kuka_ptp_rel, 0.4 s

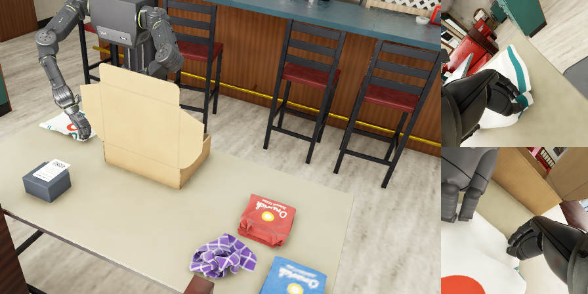R joints 69 4 -108 57 105 -30 -37, 519 103 14, 0 0 -100, 19 98 0, 4, tips 12 31 104, 18 48 106, 3 48 105, -11 48 102, -23 49 92. L joints 79 44 -127 107 82 -15 -23, 384 106 14, -1 1 -100, -13 99 1, 13, tips 12 -24 105, 17 -50 105, 3 -50 105, -11 -46 103, -24 -49 92. Torso joints 787. Base. Camera 1652 1150 1031, -77 -27 -58, -39 92 9

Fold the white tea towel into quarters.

R: PTP_REL {A1 -0.06, A2 0.40, A3 0.07, A4 0.24, A5 0.04, A6 0.00, A7 -0.25}
R: GRIP(0.0)
R: SET_thumb({thumb_x -0.1, thumb_y 4.3, thumb_z 0.6})
R: SET_index({index_x 0.3, index_y -4.8, index_z -0.2})
R: SET_middle({middle_x 0.0, middle_y -5.6, middle_z 0.2})
R: SET_ring({ring_x 0.0, ring_y -5.9, ring_z 0.1})
R: SET_little({little_x -0.3, little_y -6.0, little_z 0.1})
L: PTP_REL {A1 -1.84, A2 0.32, A3 2.53, A4 -0.26, A5 -0.99, A6 -1.59, A7 0.15}
L: GRIP(5.0)
L: SET_thumb({thumb_x 0.0, thumb_y 2.2, thumb_z -0.2})
L: SET_index({index_x -0.1, index_y 4.4, index_z 0.5})
L: SET_middle({middle_x 0.0, middle_y 4.8, middle_z 0.5})
L: SET_ring({ring_x 0.4, ring_y 3.6, ring_z -0.3})
L: SET_little({little_x 0.0, little_y 5.9, little_z 0.1})
